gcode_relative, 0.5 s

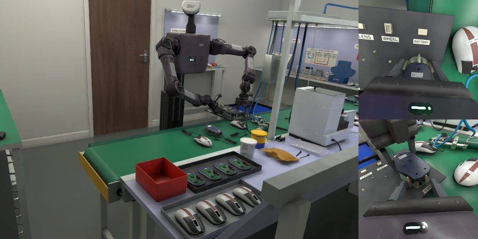R 306 216 28, 53 68 -50, 79 -62 -1, 67. L 332 324 27, 0 0 -100, 100 -3 0, 71. Base. Camera 1664 -1310 642, -75 58 -32, 60 80 6

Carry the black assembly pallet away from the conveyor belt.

T1 G91 G1 X1.8 Y2.2 Z-0.8 A0.0 B0.0 C0.0 S26.6
T2 G91 G1 X0.0 Y0.0 Z0.0 A0.0 B0.0 C0.0 S60.8
